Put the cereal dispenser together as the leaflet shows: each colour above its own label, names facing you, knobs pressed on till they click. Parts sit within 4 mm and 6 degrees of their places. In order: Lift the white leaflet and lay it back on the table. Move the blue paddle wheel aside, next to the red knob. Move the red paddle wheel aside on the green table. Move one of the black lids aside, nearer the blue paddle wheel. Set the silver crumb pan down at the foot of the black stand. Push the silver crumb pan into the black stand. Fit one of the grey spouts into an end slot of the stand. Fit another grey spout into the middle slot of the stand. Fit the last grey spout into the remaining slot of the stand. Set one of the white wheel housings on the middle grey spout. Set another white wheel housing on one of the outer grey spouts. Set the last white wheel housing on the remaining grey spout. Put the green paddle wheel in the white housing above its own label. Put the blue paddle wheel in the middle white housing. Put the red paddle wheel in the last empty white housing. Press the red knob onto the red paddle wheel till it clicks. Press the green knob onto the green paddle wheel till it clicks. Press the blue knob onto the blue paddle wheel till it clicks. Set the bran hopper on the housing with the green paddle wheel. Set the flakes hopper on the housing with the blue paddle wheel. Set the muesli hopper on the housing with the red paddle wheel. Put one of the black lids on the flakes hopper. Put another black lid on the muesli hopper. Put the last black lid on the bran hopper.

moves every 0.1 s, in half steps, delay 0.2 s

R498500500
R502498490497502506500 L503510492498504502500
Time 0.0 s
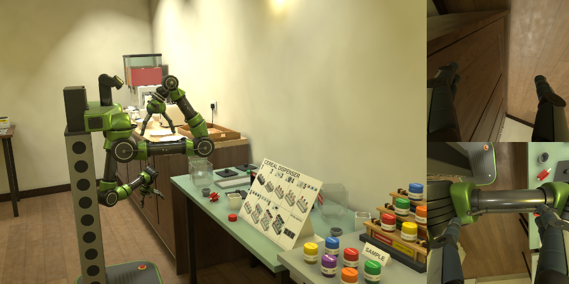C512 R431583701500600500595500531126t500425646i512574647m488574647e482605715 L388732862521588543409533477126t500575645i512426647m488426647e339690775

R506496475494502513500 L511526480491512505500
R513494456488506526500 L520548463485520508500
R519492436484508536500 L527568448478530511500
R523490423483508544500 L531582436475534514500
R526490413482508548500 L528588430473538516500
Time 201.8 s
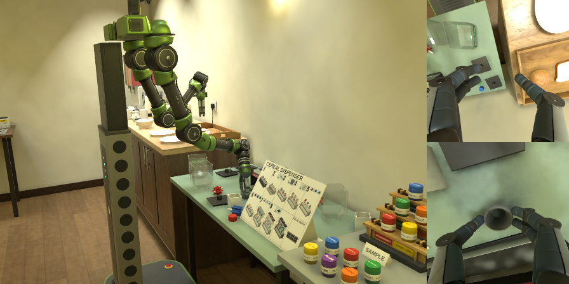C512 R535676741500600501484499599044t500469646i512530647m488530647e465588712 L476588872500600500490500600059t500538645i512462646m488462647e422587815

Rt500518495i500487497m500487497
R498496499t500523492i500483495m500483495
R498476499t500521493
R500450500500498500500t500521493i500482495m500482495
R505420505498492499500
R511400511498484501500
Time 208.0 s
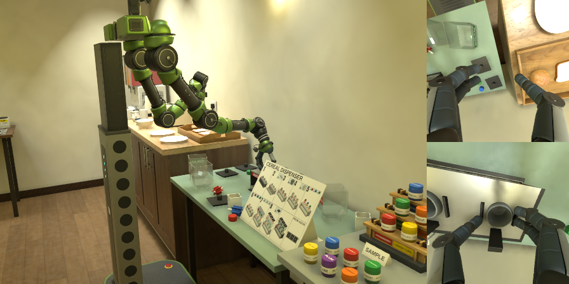C512 R565650765500600502436498577053t500464645i512536646m488535646e485575727 L476588872500600500490500600059t500538645i512462646m488462647e422587815

R439454427499522502500
R420470401499526502500
R409486387499526502500t500495500i500504500m500505500
R404498384499526502500t500493500i500506500m500507500
R404506382498524501500m500506500
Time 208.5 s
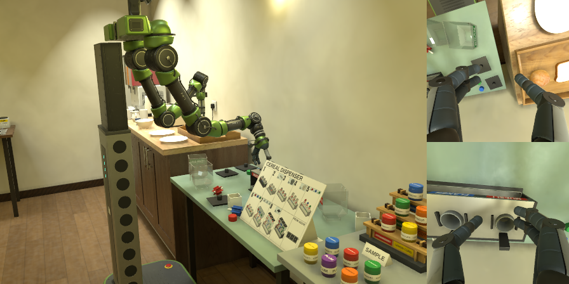C512 R555643752500600503446498584055t500463645i512536646m488536646e473584717 L476588872500600500490500600059t500538645i512462646m488462647e422587815

R406510384498524501500
R405512386498524501500
R405514388498524501500
R405518388498524501500
R407524389498526501500
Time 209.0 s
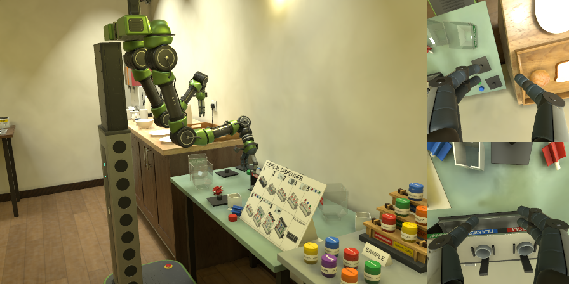C512 R537645730500600502461498592066t500458645i512541646m488541646e455592703 L476588872500600500490500600059t500538645i512462646m488462647e423587815

R409532394498526499500
R423540412498524499500
R440548433498518499500
R464548459498512499500
R481546478
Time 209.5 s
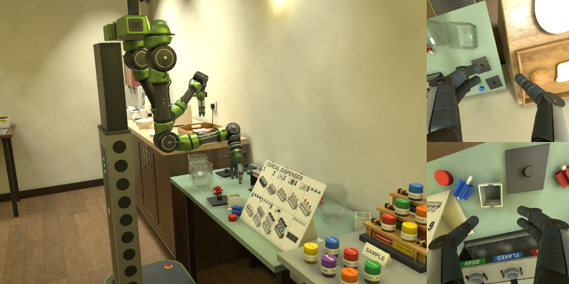C512 R521651711500600501476499597066t500458645i512541646m488541646e437593693 L476588872500600500490500600059t500538645i512462646m488462647e423587815

R492532492
hold
hold
hold
hold
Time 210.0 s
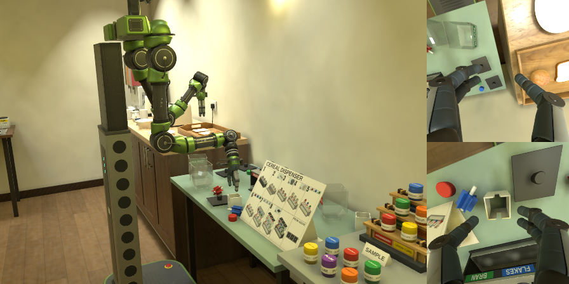C512 R519657709500600500479500598066t500458645i512541646m488541646e435593693 L476588872500600500490500600059t500538645i512462646m488462647e423587815

hold
R498518499
R500536500
R498554499
R498562499
R498560499
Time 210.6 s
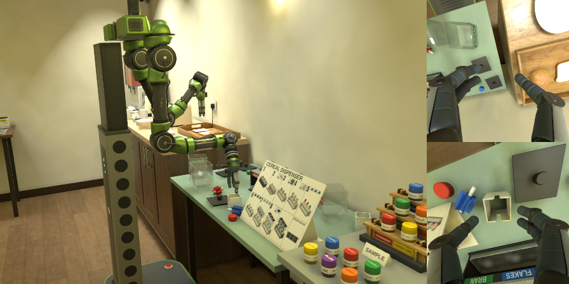C512 R519663709500600500479500598066t500458645i512541646m488541646e436593693 L476588872500600500490500600059t500538645i512462646m488462647e423587815

R500552500500500500500t500505500i500496500m500496500
R500538500i500495500m500495500
R498524499t500505500i500495500m500495500
Rt500505500i500495500m500495500
Rt500505500i500495500m500495500
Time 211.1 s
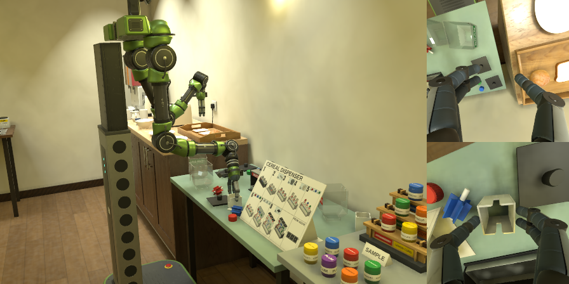C512 R519671709500600500479500598058t500462645i512537646m488537646e438593694 L476588872500600500490500600059t500538645i512462646m488462647e423587815

R498502499t500500501i500495500m500495500
Rt500504500i500497500m500497500
Rt500514498i500491499m500491499
Rt500523494i500486497m500486497
R501496498t500523494i500484497m500484497
R500476500t500523494i500482496m500482496
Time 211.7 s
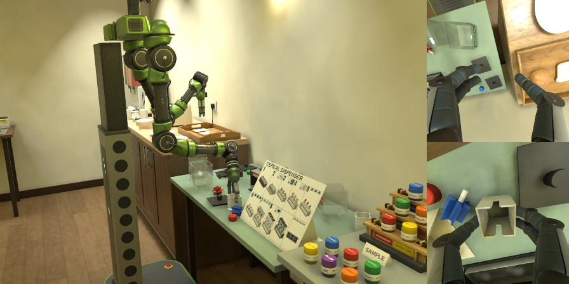C512 R519672709500600500479500598052t500465645i512535646m488535646e438593694 L476588872500600500490500600059t500538645i512462646m488462647e423587815

R503450503
R519422514499498502500
R538404527501496504500
R564400539501494504500
R585404547501492504500
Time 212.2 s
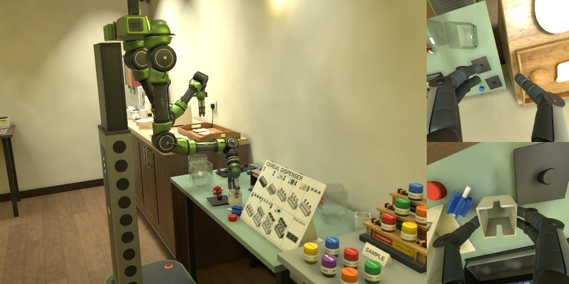C512 R521662710499600500478500598052t500465645i512535646m488535646e439593694 L476588872500600500490500600059t500538645i512462646m488462647e423587815

R599412548499492502500
R607416549499490502500
R611422550500490500500
R613424548500490500500
R613428548501490498500
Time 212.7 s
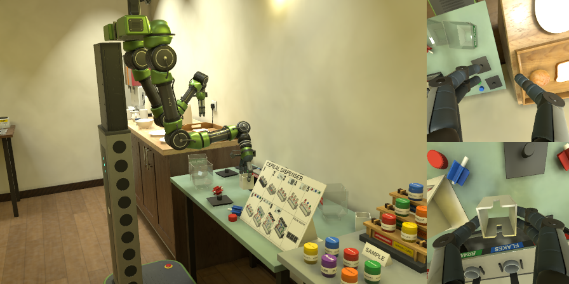C512 R539645720497600500472499596052t500465645i512535646m488535646e457591702 L476588872500600500490500600059t500538645i512462646m488462647e423587815

R616432547501488498500
R621438549499488496500
R625446550499486496500
R623462549499486496500
R612480546501486496500
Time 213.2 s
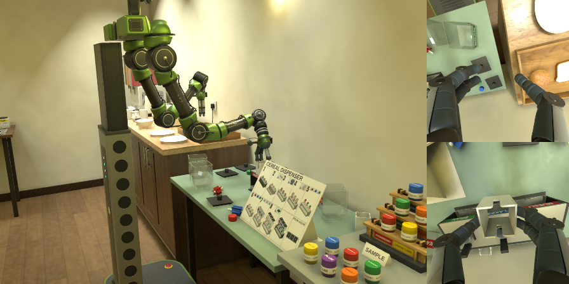C512 R562633729498600500465500594052t500465645i512535646m488535646e478584711 L476588872500600500490500600059t500538645i512462646m488462647e422587815

R582502533
R550520520501492498500
R523524508501496498500
R508520502
R500514500
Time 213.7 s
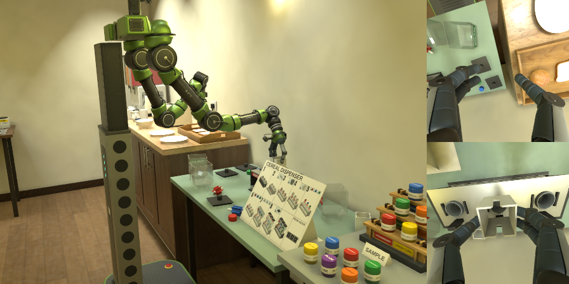C512 R578633736499600499459500591052t500465645i512535646m488535646e492574717 L476588872500600500490500600059t500538645i512462646m488462647e422587815

R498508499
R498506499
hold
hold
hold
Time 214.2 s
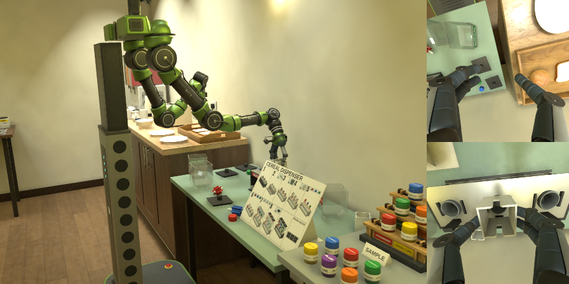C512 R578636736500600500459500591052t500465645i512535646m488535646e492574717 L476588872500600500490500600059t500538645i512462646m488462647e422587815

R499508498502500499500
R497520497504500499500
R497528497
R497528497
R499526498
R498522499
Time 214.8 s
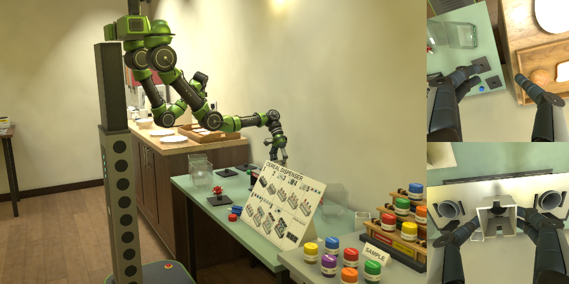C512 R578639736500600501459499591052t500465645i512535646m488535646e492574717 L476588872500600500490500600059t500538645i512462646m488462647e422587815

R498516499
hold
hold
hold
hold
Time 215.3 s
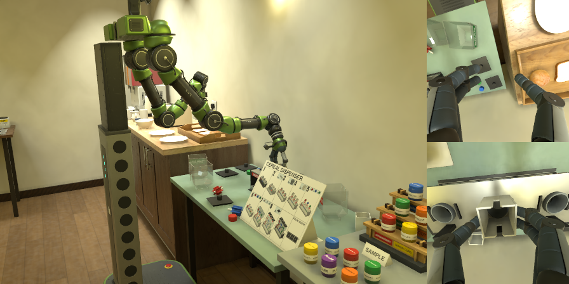C512 R578643736500600502459499591052t500465645i512535646m488535646e492574717 L476588872500600500490500600059t500538645i512462646m488462647e422587815

hold
Rt500511498i500491499m500491499
Rt500499500i500499500m500499500
Rt500499500i500501500m500501500
Rt500498500i500503500m500503500
Rt500497500i500504500m500504500
Rt500496500i500505500m500505500
Rt500496500i500503500m500503500
hold
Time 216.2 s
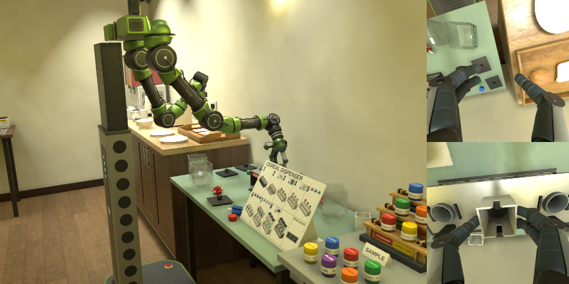C512 R578643736500600502459499591061t500461645i512539647m488539647e492574717 L476588872500600500490500600059t500538645i512462646m488462647e422587815

R498484499
R499460498
R498434485501506498500t500500501
R501416461502516494500
R501414430500526492500
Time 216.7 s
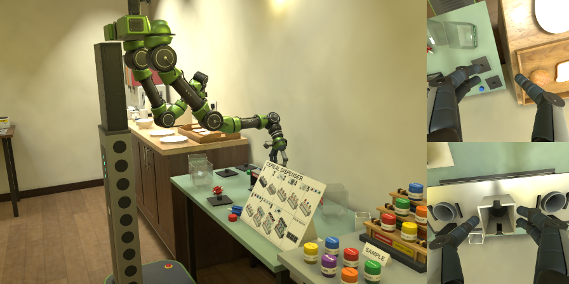C512 R579638736500600502459499591064t500458645i512540647m488540647e492575717 L476588872500600500490500600059t500538645i512462646m488462647e422587815

R503422401501534490500
R506434381499538487500
R506444369499538487500
R507450365499538487500t500499500i500501500m500501500
R507454365499538487500
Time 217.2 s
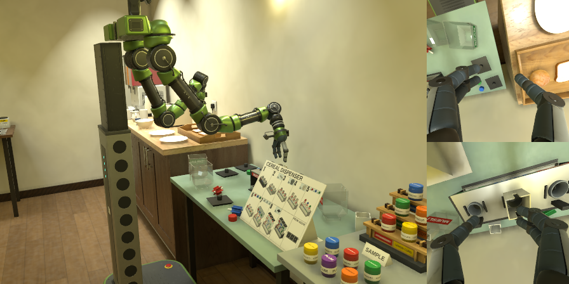C512 R580624718508600501478500598064t500459646i512540647m488540647e489578709 L476588872500600500490500600059t500538645i512462646m488462647e422587815

R505458362499538487500
R503458362499536487500i500501500m500501500
R504458360499536487500
R503458362499536487500
R503458362499536487500
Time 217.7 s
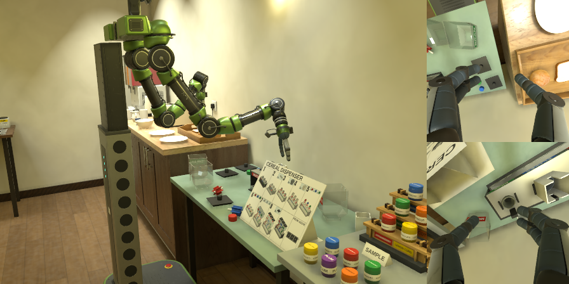C512 R582616692516599499503501600066t500458646i512541647m488541647e489579700 L476588872500600500490500600059t500538645i512462646m488462647e422587815

R505458364497534487500
R504462374499532487500
R501466392499528489500
R499476421498520491500
R498484454499512496500
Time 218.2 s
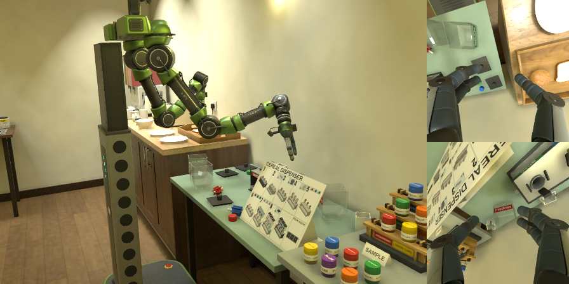C512 R583609667523597494525500597066t500458646i512541647m488541647e491578691 L476588872500600500490500600059t500538645i512462646m488462647e422587815

R498492479499506498500
hold
hold
hold
hold
hold
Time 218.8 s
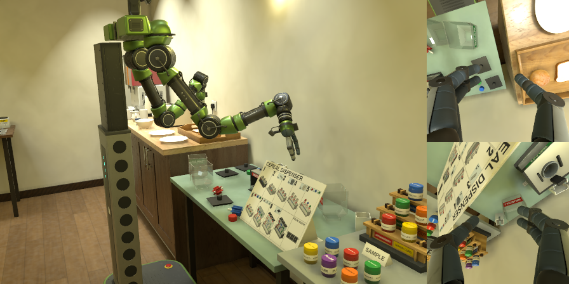C512 R583607661525597492530500595066t500458646i512541647m488541647e492577689 L476588872500600501490499600059t500538645i512462646m488462647e422587815

hold
R496496501
hold
hold
R498498501
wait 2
B502498500
B508492500
B517484500
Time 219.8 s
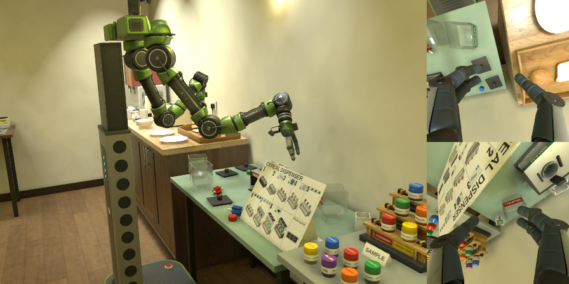C512 R583607661525597492530500595066t500458646i512541647m488541647e492577689 L476588872500600500490500600059t500538645i512462646m488462647e423587815

B527475500
B535467500
B541460501
B545456501
B548454501
